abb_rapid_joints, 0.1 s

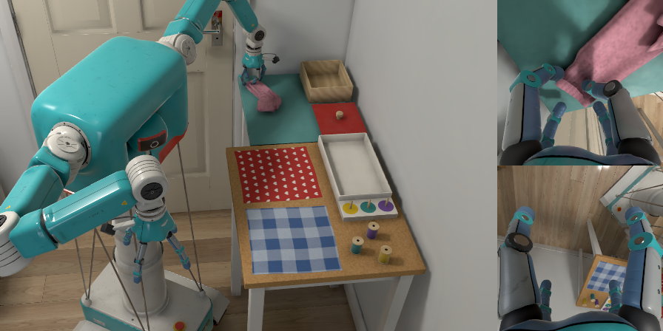R joints 68 89 -38 115 110 -108 -43, 363 -385 330, 0 0 -100, 0 100 0, 126, tips 0 -73 123, 72 0 123, 0 72 123, -72 0 123. L joints 30 115 -103 90 -34 30 -88, 99 723 22, -1 0 -100, 85 -53 -1, 34, tips 0 11 123, 35 0 123, 0 -36 123, -35 0 123. Torso joints 453. Base. Camera 838 -1020 1282, -29 68 -67, 91 41 3
T_ROB_R: MoveAbsJ [67.7,89.4,-37.5,114.5,109.9,-108.2,-43.2], vmax, fine, tool0;
T_ROB_R: g_MoveTo 126.1;
T_ROB_R: Set_thumb [0.0,-72.6,123.2];
T_ROB_R: Set_index [72.4,0.0,123.3];
T_ROB_R: Set_middle [0.0,72.4,123.3];
T_ROB_R: Set_ring [-72.4,0.0,123.3];
T_ROB_L: MoveAbsJ [30.1,115.1,-102.9,89.8,-34.4,29.7,-87.7], vmax, fine, tool0;
T_ROB_L: g_MoveTo 34.5;
T_ROB_L: Set_thumb [0.0,11.4,123.1];
T_ROB_L: Set_index [34.7,0.0,123.5];
T_ROB_L: Set_middle [0.0,-36.5,123.0];
T_ROB_L: Set_ring [-34.8,0.0,122.9];
Set_torso [452.5];
Set_base [0.0,0.0,0.0];

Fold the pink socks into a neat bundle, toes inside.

T_ROB_R: MoveAbsJ [67.8,89.3,-37.6,114.6,109.9,-108.2,-43.1], vmax, fine, tool0;
T_ROB_R: Set_thumb [0.0,-72.5,123.2];
T_ROB_R: Set_index [72.3,0.0,123.3];
T_ROB_R: Set_middle [0.0,72.3,123.3];
T_ROB_R: Set_ring [-72.3,0.0,123.3];
T_ROB_L: MoveAbsJ [29.7,113.6,-103.5,89.0,-33.4,28.5,-88.5], vmax, fine, tool0;
T_ROB_L: g_MoveTo 34.6;
T_ROB_L: Set_thumb [0.0,12.0,122.7];
T_ROB_L: Set_index [34.8,0.0,123.4];
T_ROB_L: Set_middle [0.0,-36.0,122.9];
T_ROB_L: Set_ring [-34.9,0.0,122.8];
